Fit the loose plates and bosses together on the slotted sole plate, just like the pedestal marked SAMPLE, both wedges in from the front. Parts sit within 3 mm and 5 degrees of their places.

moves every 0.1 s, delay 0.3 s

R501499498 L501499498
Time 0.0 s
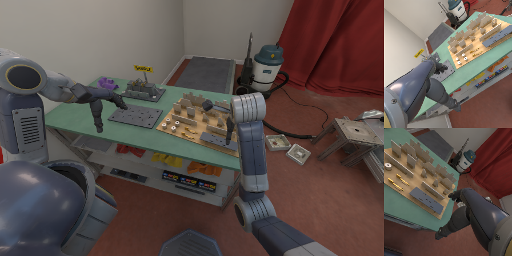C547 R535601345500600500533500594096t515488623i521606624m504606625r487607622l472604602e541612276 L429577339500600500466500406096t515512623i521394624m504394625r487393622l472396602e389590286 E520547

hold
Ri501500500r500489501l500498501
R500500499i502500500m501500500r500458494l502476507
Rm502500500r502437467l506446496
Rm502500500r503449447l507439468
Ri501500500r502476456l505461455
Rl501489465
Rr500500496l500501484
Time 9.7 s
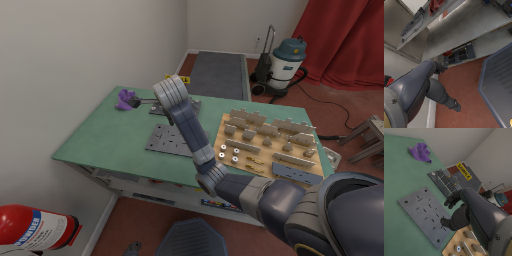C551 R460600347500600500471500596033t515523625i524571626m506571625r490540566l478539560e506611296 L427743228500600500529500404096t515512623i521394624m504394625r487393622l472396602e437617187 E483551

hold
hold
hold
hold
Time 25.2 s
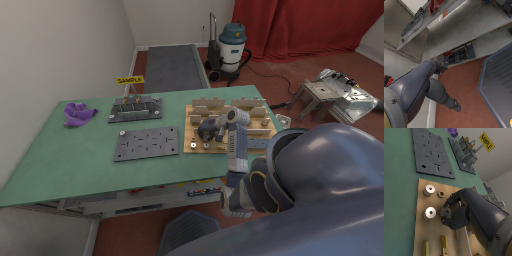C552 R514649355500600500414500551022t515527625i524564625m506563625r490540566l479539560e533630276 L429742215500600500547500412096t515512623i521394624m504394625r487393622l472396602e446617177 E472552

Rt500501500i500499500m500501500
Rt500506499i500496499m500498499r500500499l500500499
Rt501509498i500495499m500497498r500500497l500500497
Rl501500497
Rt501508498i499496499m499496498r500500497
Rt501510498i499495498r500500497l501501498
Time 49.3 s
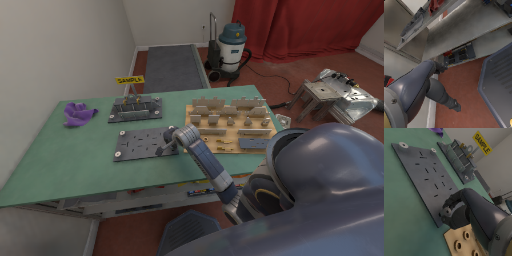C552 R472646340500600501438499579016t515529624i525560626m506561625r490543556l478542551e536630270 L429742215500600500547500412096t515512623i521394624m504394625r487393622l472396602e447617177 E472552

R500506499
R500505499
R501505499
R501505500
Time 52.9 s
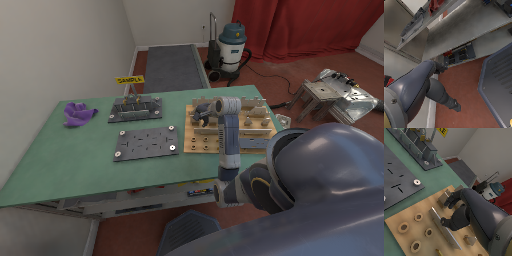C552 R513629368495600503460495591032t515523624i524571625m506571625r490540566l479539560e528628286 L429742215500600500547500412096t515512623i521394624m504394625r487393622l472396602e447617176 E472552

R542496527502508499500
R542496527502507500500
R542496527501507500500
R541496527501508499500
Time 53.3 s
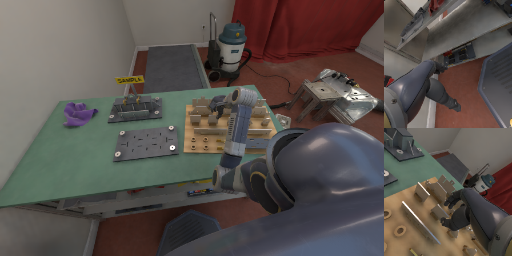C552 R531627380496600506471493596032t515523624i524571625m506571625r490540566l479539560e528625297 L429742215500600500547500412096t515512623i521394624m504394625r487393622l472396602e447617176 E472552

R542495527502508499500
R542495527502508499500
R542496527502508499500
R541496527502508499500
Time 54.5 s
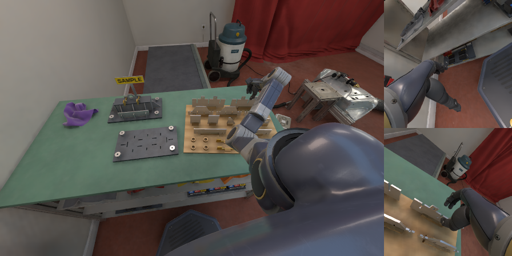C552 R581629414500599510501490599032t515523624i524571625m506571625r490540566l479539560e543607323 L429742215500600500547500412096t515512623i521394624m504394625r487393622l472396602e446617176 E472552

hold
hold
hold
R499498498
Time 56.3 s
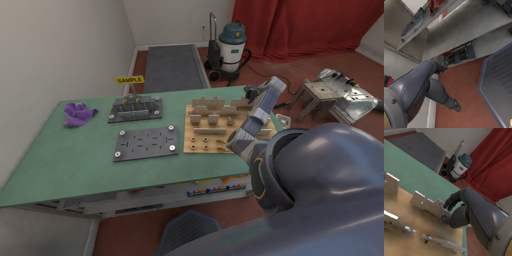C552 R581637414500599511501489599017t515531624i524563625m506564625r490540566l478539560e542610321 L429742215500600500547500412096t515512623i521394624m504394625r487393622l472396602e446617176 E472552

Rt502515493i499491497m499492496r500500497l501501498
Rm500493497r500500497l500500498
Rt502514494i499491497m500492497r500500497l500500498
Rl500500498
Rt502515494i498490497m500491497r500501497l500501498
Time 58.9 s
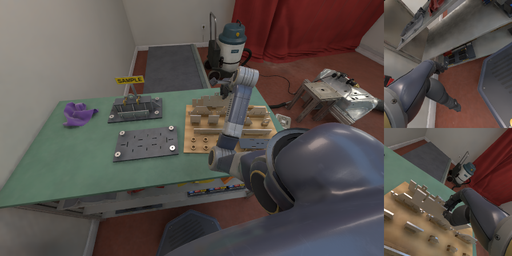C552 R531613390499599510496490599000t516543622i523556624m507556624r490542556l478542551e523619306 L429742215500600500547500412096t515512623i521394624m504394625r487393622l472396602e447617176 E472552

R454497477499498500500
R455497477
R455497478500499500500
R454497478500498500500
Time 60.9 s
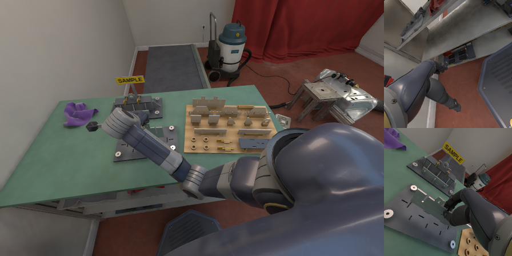C552 R438623346499600508486492599000t516543622i523556625m507555624r490543556l478542551e500618289 L430742215500600500547500412096t515512623i521394624m504394625r487393622l472396602e447617177 E472552

hold
hold
hold
hold
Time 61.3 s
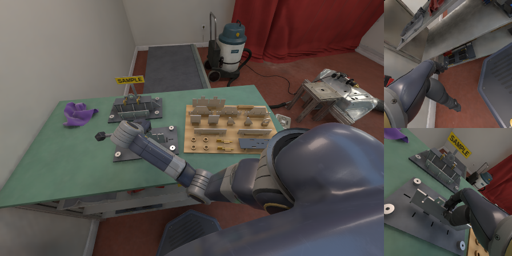C552 R437634345499600508486492599000t516543622i523556625m507555624r490543556l478542551e505621286 L430742215500600500547500412096t515512623i521394624m504394625r487393622l472396602e447617176 E472552

hold
R503498500
hold
hold
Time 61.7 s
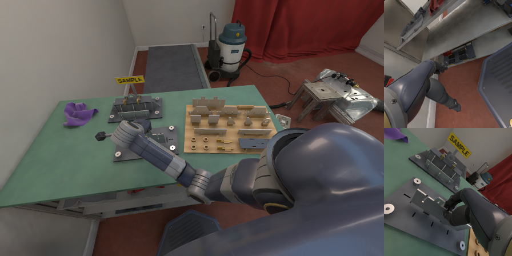C552 R437634346498600508486492599000t516543622i523556625m507555624r490543556l478542551e505621286 L430742215500600500547500412096t515512623i521394624m504394625r487393622l472396602e447617176 E472552

hold
R502497498503497501500
R503497496506494502500
R503497497505496502500
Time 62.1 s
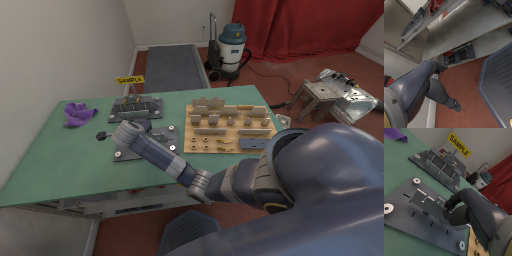C552 R438634346498600508486492599000t516543622i523556625m507555624r490543556l478542551e506622286 L430742215500600500547500412096t515512623i521394624m504394625r487393622l472396602e447617177 E472552

hold
hold
hold
hold
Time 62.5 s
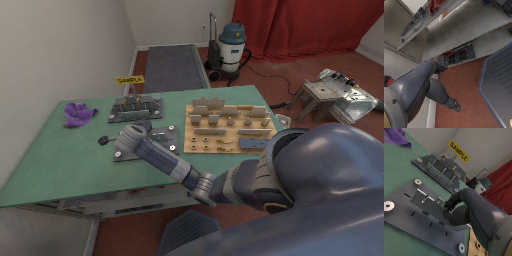C552 R438634345496599514481485597000t516543622i523556625m507555624r490543556l478542551e509624284 L430742215500600500547500412096t515512623i521394624m504394625r487393622l472396602e447617177 E472552

hold
R501499499
R501500499501499500500
R501502499
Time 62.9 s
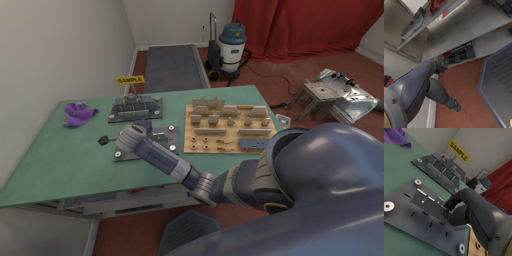C552 R438634345496599514481486597000t516543622i523556625m507555624r490543556l478542551e509624284 L430742215500600500547500412096t515512623i521394624m504394625r487393622l472396602e447617176 E472552

R501503499
R501503499
R501503499
R501504500
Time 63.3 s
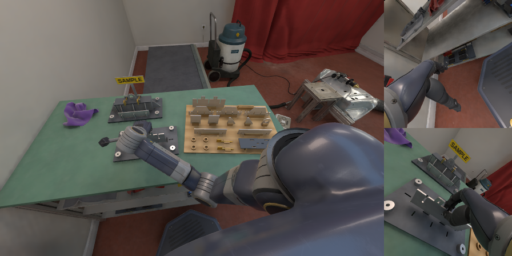C552 R438635345496599515480485597000t516543622i523556625m507555624r490543556l478542551e510624284 L430742215500600500547500412096t515512623i521394624m504394625r487393622l472396602e447617177 E472552

R501504500
R502503499
R502502499
R501500499
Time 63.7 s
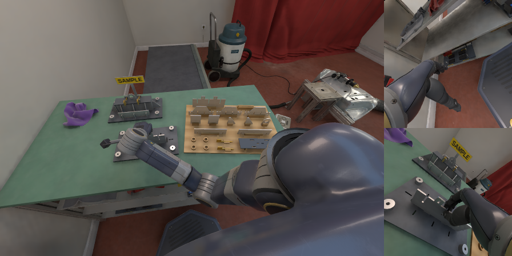C552 R438638345496599515480485597000t516543622i523556625m507555624r490543556l478542551e511624283 L430742215500600500547500412096t515512623i521394624m504394625r487393622l472396602e447617177 E472552

hold
hold
R501501500t500510497i499493498m499495498
Rt500501500i500499500m500499500
Rt500499500i500501500m500501500
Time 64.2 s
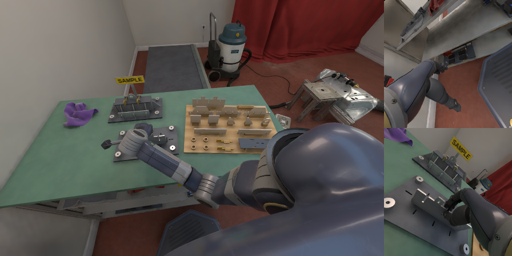C552 R438639345496599515480485597000t516543622i523556625m507555624r490543556l478542551e511625283 L430742215500600500547500412096t515512623i521394624m504394625r487393622l472396602e447617177 E472552

Rt500498500i500503500m500503500
R501501499t500497499i500503499m500503499
hold
Rt500497500i500501500m500502500r500500501l500500501
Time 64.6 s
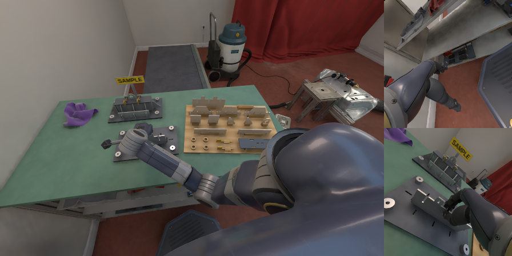C552 R438639346496599515480485597001t516541623i523557625m506556625r490543556l478542551e511625283 L429742215500600500547500412096t515512623i521394624m504394625r487393622l472396602e447617177 E472552

Rt500497501i500501501r500499502
R502490500t499496502m500502501r500500504l501498505
R502471500t499496502i501501500r500498506l500499503
R506459504t499496501r500499503l501498505
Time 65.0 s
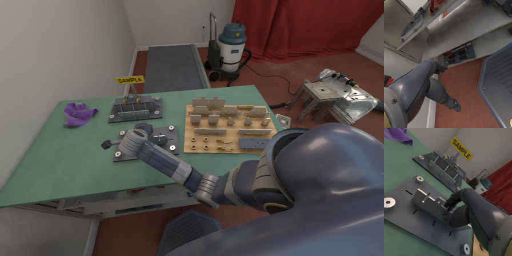C552 R438639345496599515480485597007t516538622i523560625m506560624r490543556l478542551e512625283 L430742215500600500547500412096t515512623i521394624m504394625r487393622l472396602e447617177 E472552

R515458512500501500500r500500502l500500503
R526468520500502500500r500500502l500500503
R535483527499503500500l500500502
R540494531499503499500r500500502
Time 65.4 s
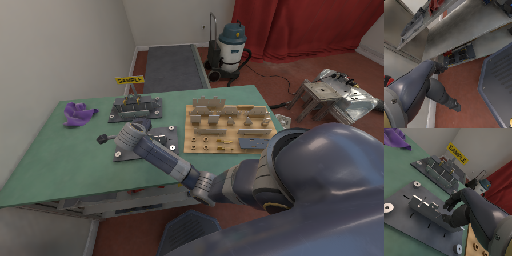C552 R439628346496599515480485597012t515533624i524561625m506561625r490541562l478540555e508623285 L430742215500600500547500412096t515512623i521394624m504394625r487393622l472396602e447617177 E472552

R541499532500503499500r500500502
R540499532500503500500l501500501
R540499532500503500500r500499501
R540499532500503500500r500499501
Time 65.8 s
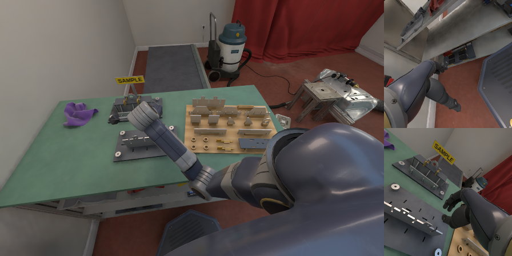C552 R455620359497599514484486598014t515532624i524561625m506561625r490541564l478540558e510622290 L430742215500600500547500412096t515512623i521394624m504394625r487393622l472396602e447617177 E472552

R540499532500503500500e504499508
R540499531500503500500
R540499531500503500500
R540499532499503500500l500499500
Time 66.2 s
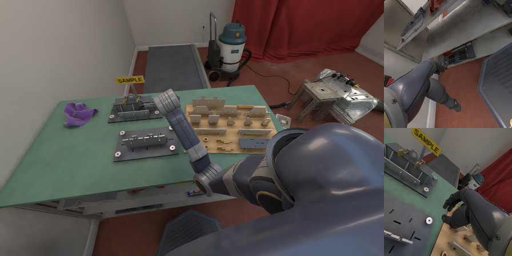C552 R472619374498599513489486598014t515532624i524561625m506561625r490541566l479540559e513622294 L430742215500600500547500412096t515512623i521394624m504394625r487393622l472396602e447617177 E472552

R540499532500503500500
R540499532500503500500
R540499531500503499500
R540499531500503499500
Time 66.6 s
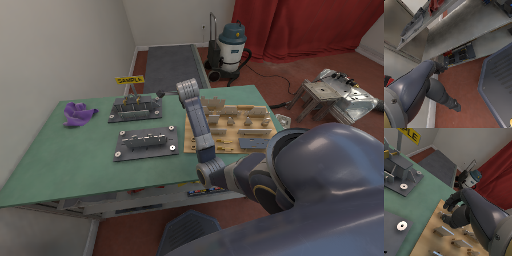C552 R488619387498599512493488599014t515532624i524561625m506561625r490540566l479539559e514621299 L429742215500600500547500412096t515512623i521394624m504394625r487393622l472396602e447617177 E472552

R540499532500503500500
R538503530500503500500
R534512527500503500500
R526520520
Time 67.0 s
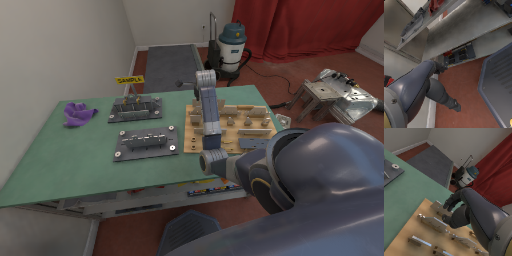C552 R506619401500599511497489599014t515532624i524561625m506561625r490540566l479539559e517617308 L429742215500600500547500412096t515512623i521394624m504394625r487393622l472396602e447617176 E472552

R515525510501501500500
R506522503
R501510499
hold
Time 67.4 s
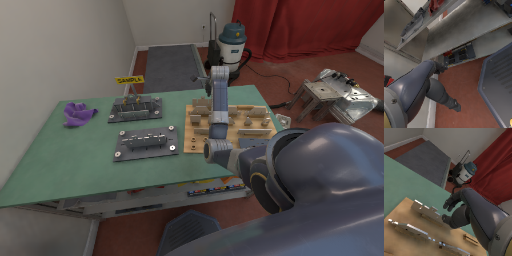C552 R521626414500599510501490599014t515532624i524561625m506561625r490540566l479539559e521614314 L429742215500600500547500412096t515512623i521394624m504394625r487393622l472396602e446617176 E472552

hold
R500500499
R500503500
R500509500
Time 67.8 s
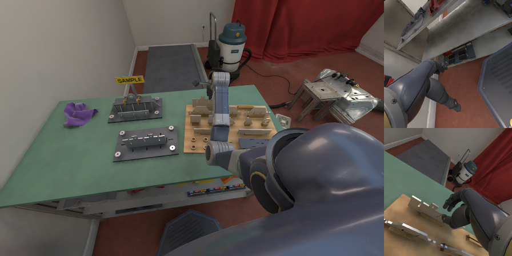C552 R522630415500599511501489599014t515532624i524561625m506561625r490540566l479539559e522615313 L429742215500600500547500412096t515512623i521394624m504394625r487393622l472396602e447617176 E472552

R500514499
R501515498
R500511499
hold
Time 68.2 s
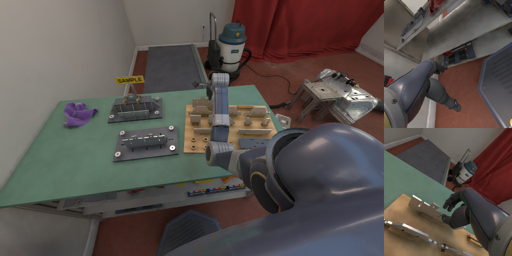C552 R522633415500599511501489599014t515532624i524561625m506561625r490540566l479539559e522616312 L429742215500600500547500412096t515512623i521394624m504394625r487393622l472396602e447617176 E472552

R500500499
hold
hold
hold
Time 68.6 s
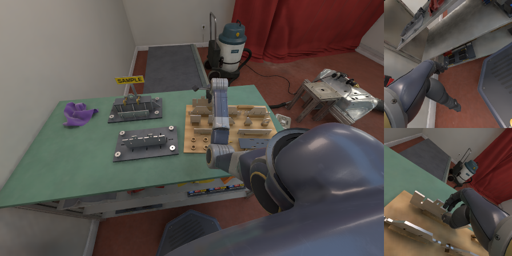C552 R522637415500599511501489599014t515532624i524561625m506561625r490540566l479539559e522616311 L429742215500600500547500412096t515512623i521394624m504394625r487393622l472396602e447617176 E472552

hold
R500499499
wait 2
R500500499t500504500i500496500m500496500
hold
Ri500496500m500496500
Rt500504500i500496500m500496500
Ri500496500m500496500
R500499499t500503500i500496500m500496500
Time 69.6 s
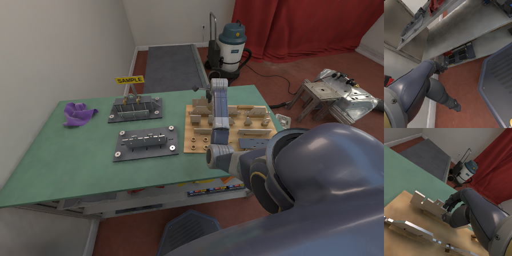C552 R521637415500599511501489599009t515535624i524559625m506558625r490540566l479539559e522616310 L429742215500600500547500412096t515512623i521394624m504394625r487393622l472396602e447617176 E472552

Rt500500501i500495500m500495500
Rt501507498i499497499m499497499
Rt502517494i498493497m499493496r500500497l501501498
Rt503526488i497490495m499490494
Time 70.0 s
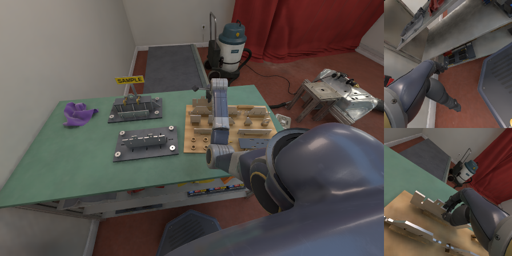C552 R521637415500599511501489599002t515538624i524554626m507554625r490540566l479539559e522616311 L429742215500600500547500412096t515512623i521394624m504394625r487393622l472396602e447617176 E472552

Rt503524489m499490494r500500497l501500497
Rt503524489i497488495m499488494r500500497l500500498
Rl500500498
Rr500500497l500500498
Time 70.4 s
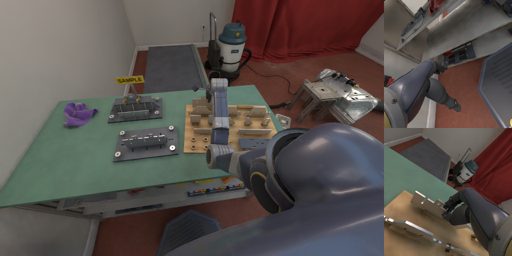C552 R521637415500599511501489599000t515540624i524553625m506553625r490540564l479539558e522616310 L429742215500600500547500412096t515512623i521394624m504394625r487393622l472396602e447617176 E472552

hold
Rr500501497l501501498
R501493499
R501481499r500501498l500501498
R501465500
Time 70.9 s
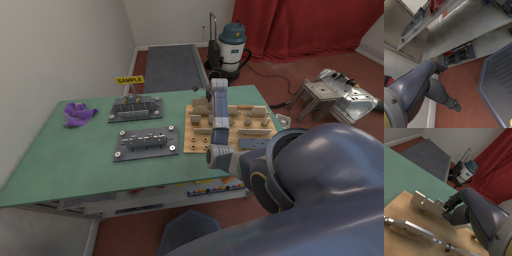C552 R521637415500599511501489599000t515540624i524553625m506553625r490540560l479539554e522616310 L429742215500600500547500412096t515512623i521394624m504394625r487393622l472396602e447617176 E472552

R500453499
R494450495r499501499l500501499
R483457487500499500500
R472470480499498500500
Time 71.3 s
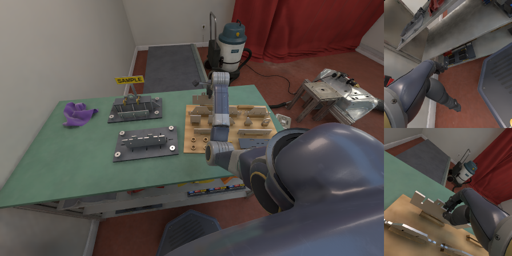C552 R522628414500599511501489599000t515540624i524553625m506553625r490541558l479541552e522615312 L429742215500600500547500412096t515512623i521394624m504394625r487393622l472396602e447617176 E472552

R464485474499498500500r500501499
R460497471500498500500
R459502470500498500500
R459502470499498500500
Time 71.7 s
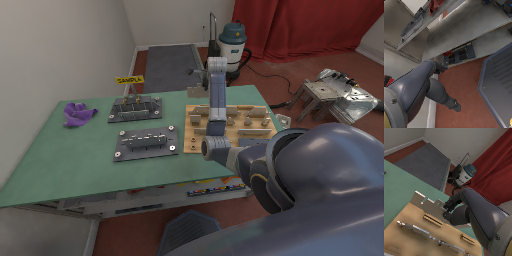C552 R510612407500599511499489599000t515540624i524553625m506553625r490542557l478542551e516611315 L429742215500600500547500412096t515512623i521394624m504394625r487393622l472396602e447617176 E472552

R459502470499498500500
R459502471499498500500
R459502471499498500500
R459502471499498500500
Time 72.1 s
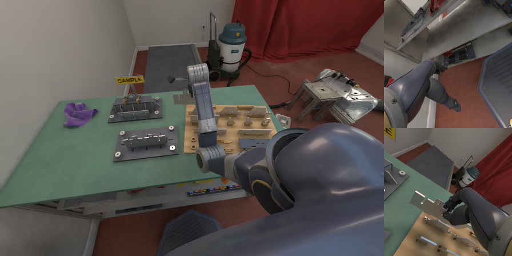C552 R494613395500599510496490599000t515540624i524553625m506553625r490543556l478542551e513615308 L430742215500600500547500412096t515512623i521394624m504394625r487393622l472396602e447617176 E472552

R459501471500498501500
R459501471500498501500
R459502470499497500500
R460502470
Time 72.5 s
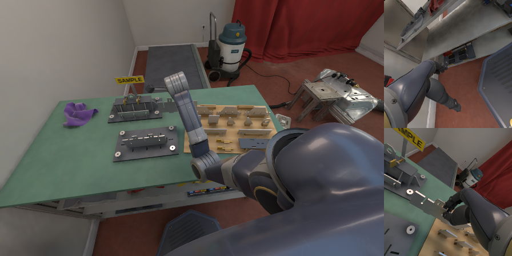C552 R473615381499600510493490599000t515540624i524553625m506553625r490543556l478542551e508617300 L430742215500600500547500412096t515512623i521394624m504394625r487393622l472396602e447617176 E472552

R460501471500498500500
R459503471499498500500
R460504471499498500500
R464511474500498500500
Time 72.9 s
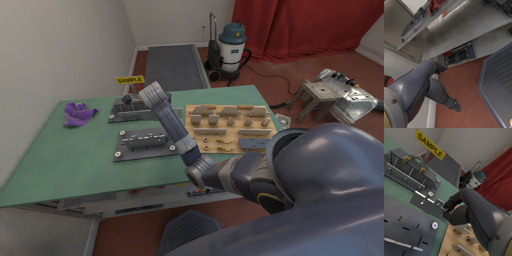C552 R454617368499600509490491599000t515540624i524553625m506553625r490543556l478542551e503617296 L430742215500600500547500412096t515512623i521394624m504394625r487393622l472396602e447617176 E472552

R473523480500498501500
R483530487
R494530494
R500521498
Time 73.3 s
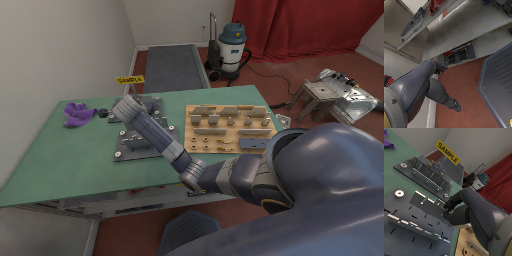C552 R438624357499600508487492599000t515540624i524553625m506553625r490543556l478542551e500616292 L430742215500600500547500412096t515512623i521394624m504394625r487393622l472396602e447617176 E472552

R502509499
Rt502523490m499487493
hold
hold
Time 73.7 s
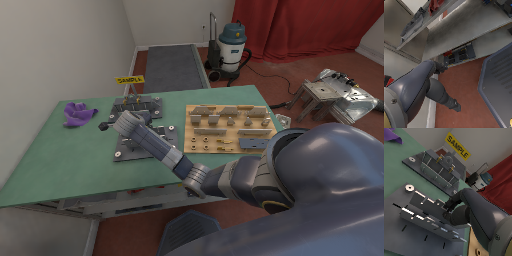C552 R436634356498600508487492599000t515540624i524553625m506553625r490543556l478542551e502619290 L430742215500600500547500412096t515512623i521394624m504394625r487393622l472396602e447617176 E472552

hold
hold
R502497500
hold
